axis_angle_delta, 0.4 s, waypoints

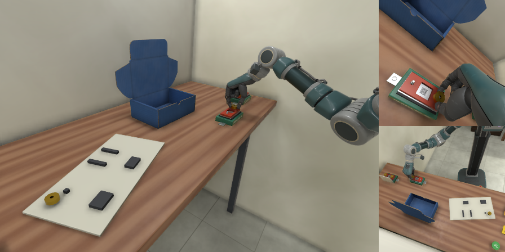R 428 -602 49, -1 0 -100, 96 -26 -1, 9, tips 10 29 124, 17 60 125, 7 45 63, -10 43 56, -22 42 51. Base. Camera 346 188 345, 28 -84 -46, -94 -34 5

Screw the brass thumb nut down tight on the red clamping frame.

position: -0.1 -0.2 0.1; rotation: -0.03 0.04 -1.00 11.0; gripper: 0.0; thumb: 1.8 4.3 -2.3; index: 0.7 -3.7 -2.1; middle: 0.0 0.0 0.0; ring: 0.0 0.0 0.0; little: 0.0 0.0 0.0
base: 0.0 0.0 0.0
